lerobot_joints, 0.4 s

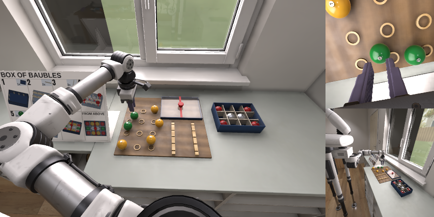R joints -84 96 86 98 83 93 61, 671 290 89, 0 -1 -100, -97 -24 0, 20. Torso joints 546. Base. Head 16 45. Camera 248 23 560, 68 19 -71, 28 -96 0
{"j1.pos": -83.6, "j2.pos": 96.1, "j3.pos": 85.8, "j4.pos": 98.2, "j5.pos": 83.0, "j6.pos": 93.1, "j7.pos": 60.8, "grip.pos": 19, "t1.pos": 546.4, "forward.pos": 0.0, "left.pos": 0.0, "turn_left.pos": 0.0, "pan.pos": 16.0, "tilt.pos": 45.1}

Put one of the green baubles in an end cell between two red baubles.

{"j1.pos": -83.6, "j2.pos": 95.9, "j3.pos": 86.2, "j4.pos": 98.5, "j5.pos": 83.5, "j6.pos": 92.8, "j7.pos": 60.6, "grip.pos": 19, "t1.pos": 546.4, "forward.pos": -0.1, "left.pos": 0.2, "turn_left.pos": 0.0, "pan.pos": 16.0, "tilt.pos": 45.1}
